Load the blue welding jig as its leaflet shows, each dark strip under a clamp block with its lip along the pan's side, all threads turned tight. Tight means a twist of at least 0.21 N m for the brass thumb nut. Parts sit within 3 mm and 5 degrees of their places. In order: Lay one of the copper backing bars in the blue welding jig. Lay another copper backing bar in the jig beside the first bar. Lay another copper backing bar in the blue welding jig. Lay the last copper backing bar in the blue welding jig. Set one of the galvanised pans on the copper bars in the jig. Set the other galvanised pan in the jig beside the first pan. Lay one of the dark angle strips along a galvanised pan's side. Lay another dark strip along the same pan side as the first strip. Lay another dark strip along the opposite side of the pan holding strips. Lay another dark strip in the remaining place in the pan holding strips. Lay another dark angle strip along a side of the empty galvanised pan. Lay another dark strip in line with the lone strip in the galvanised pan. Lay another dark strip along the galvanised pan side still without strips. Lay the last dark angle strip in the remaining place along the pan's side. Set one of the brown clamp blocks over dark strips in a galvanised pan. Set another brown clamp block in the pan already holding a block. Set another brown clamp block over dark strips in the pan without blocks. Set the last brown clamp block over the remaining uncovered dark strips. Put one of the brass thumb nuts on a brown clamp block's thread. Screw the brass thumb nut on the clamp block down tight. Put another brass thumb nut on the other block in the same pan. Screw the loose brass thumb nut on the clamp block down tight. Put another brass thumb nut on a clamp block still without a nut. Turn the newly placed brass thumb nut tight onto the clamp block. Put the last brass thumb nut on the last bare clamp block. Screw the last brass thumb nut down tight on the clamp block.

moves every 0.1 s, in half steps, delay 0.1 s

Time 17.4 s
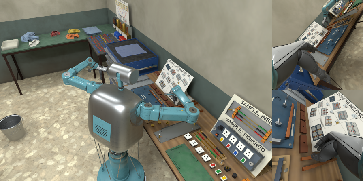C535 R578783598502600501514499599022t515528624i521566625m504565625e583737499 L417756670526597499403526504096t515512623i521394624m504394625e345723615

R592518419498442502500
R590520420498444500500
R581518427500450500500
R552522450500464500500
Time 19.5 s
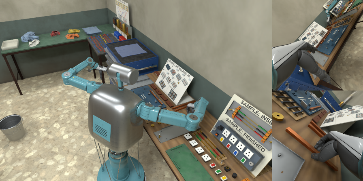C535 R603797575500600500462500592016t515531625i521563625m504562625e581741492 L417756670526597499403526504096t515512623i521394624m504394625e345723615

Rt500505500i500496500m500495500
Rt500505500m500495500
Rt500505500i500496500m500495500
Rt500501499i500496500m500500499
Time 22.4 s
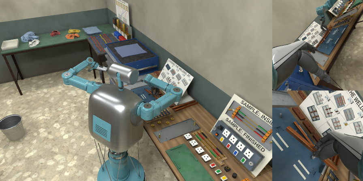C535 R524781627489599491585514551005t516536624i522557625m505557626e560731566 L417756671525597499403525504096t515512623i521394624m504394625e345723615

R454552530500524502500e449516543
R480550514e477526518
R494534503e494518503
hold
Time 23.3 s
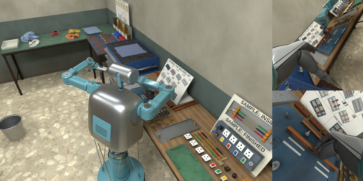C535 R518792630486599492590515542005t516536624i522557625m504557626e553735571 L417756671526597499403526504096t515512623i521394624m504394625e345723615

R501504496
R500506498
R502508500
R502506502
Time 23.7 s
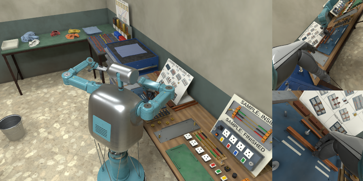C535 R518793630486599493590516540005t516536624i522557625m504557626e553736571 L417756671526597499403526504096t515512623i521394624m504394625e345723615

R503504504503500493500
R499502504506500485500
R494500501510500476500
R494500499512500474500
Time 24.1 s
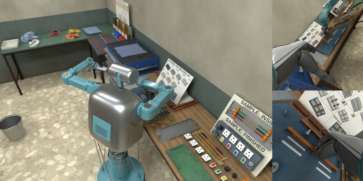C535 R518794630496600497591505541005t516536624i522556625m504556625e551736573 L417756670526597499403526504096t515512623i521394624m504394625e345723615

R496498499509500482500
R498498500
hold
hold
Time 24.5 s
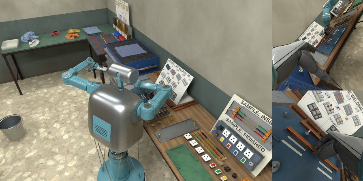C535 R518794630503600501591497541006t516536624i522556625m504557626e549736574 L417756670526597499403526504096t515512623i521394624m504394625e345723615

R498500502t503520492i499487494m501492496
Rt500499500i500499500m500499500
Ri500501500m500501500
Rt500499500i500502500m500502500
R498502500t500499500i500502500m500502500
Rt501498500i500502500m500503500
Rt501493500i500507500m500507500
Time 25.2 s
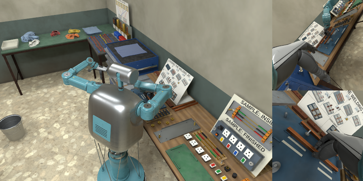C535 R517794631503600501591497541011t515533625i522559625m504559626e549736574 L417756670526597499403526504096t515512623i521394624m504394625e345723615

hold
Rt500493500i499504500
Rm500501499
R500490498
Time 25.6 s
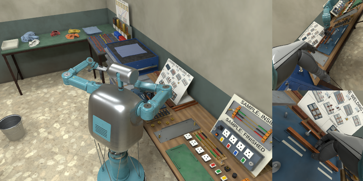C535 R517794631503600501591497541023t516528624i521565625m504566626e549736574 L417756670526597499403526504096t515512623i521394624m504394625e345723615

R502468498e500470502
R509446484502490498500t500501500e518440489
R521434456503474493500t500502500e547430464
R540440426505458491500t500503500e581440429
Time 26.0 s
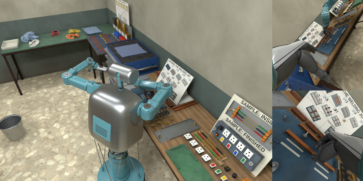C535 R519787628504600502589495546024t515526624i521565625m504566625e554726571 L417756671526597499403526504096t515512623i521394624m504394625e345723615

R557460405506444489500e604456395
R570480401508436488500e614484361
R578486408510434490500
R585492418511434494500
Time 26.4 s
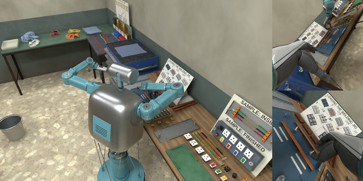C535 R531779610510599511562485577022t516528624i521565625m504566625e576721543 L417756671526597499403526504096t515512623i521394624m504394625e345723615

R594494433511438494500
R599498449511442496500
R602502466512446498500e495518316
R604506480510450498500e482510369
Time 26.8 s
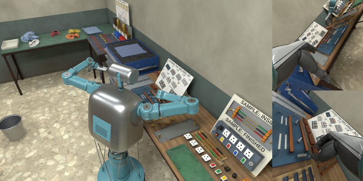C535 R551778597506597523523477595022t515528624i521565625m504566625e583726499 L417756670526597499403526504096t515512623i521394624m504394625e345723615

R596506492510460500500e483502424
R579504501510470500500e490498465
R566506505508476501500
R562506508506478499500
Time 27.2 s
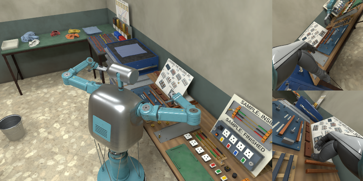C535 R569779596499595530497470595022t515528624i521565625m504566625e581726489 L417756670526597499403526504096t515512623i521394624m504394625e345723615

R564506507504480499500e503514508
R566508509504478499500e506532513
R568510509506476501500e508542523
R568506509506474501500e507540529
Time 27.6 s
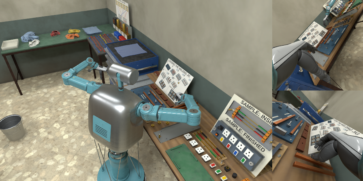C535 R582781598494594532482467593022t515528624i521565625m504566625e582731492 L417756670526597499403526504096t515512623i521394624m504394625e345724615

R572512508506472501500e508540545
R581524511506470501500
R573534512507474503500
R542538507506486501500e500538547
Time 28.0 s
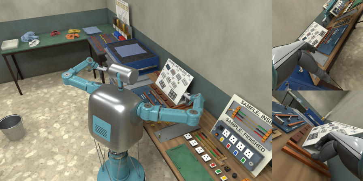C535 R598784600485593535465462586022t515528624i521565625m504566625e584739504 L417756670526597499403526504096t515512623i521394624m504394625e345723615

R514532502
R504518497
R502504500
hold
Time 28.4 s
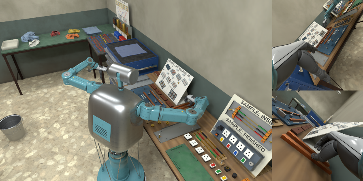C535 R601789601483592536461460583022t515528624i521565625m504566625e583743507 L417756670526597499403526504096t515512623i521394624m504394625e345723615

hold
R500516500
R500532498498500500500e497522505
R500536498493500497500e497520507
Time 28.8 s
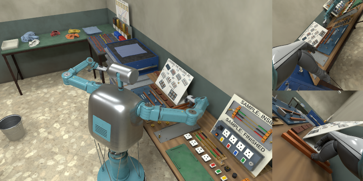C535 R601793601484592535462461584022t515528624i521565625m504566625e583745507 L417756670526597499403526504096t515512623i521394624m504394625e345723615

R501526496487500494500
R503514493480500491500
R503506493476500488500
R503504491474500488500
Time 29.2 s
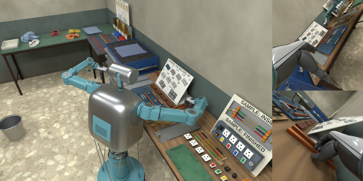C535 R602796599489597523459474588022t515529624i521566626m504567625e583743509 L417756670526597499403526504096t515512623i521394624m504394625e345723615

R504506489472500489500
R505506491472500489500i500498500m500498500
R505504493474500488500
R503504493482500491500t499498500
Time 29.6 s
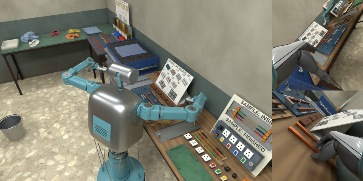C535 R603797597498600504458496591021t516530624i521566626m504566625e584739513 L417756671526597499403526504096t515512623i521394624m504394625e345723615

R501502496491500495500i500498499
hold
hold
R499500504m500499500
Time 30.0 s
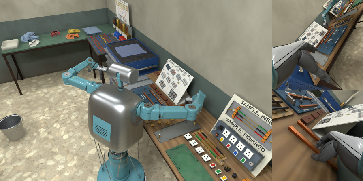C535 R603798596500600500458500591022t515528624i521565625m504565625e584738514 L417756670526597499403526504096t515512623i521394624m504394625e345723615

R497500509
R497500509
Rt500501501i500500501
Ri500501501m500501500
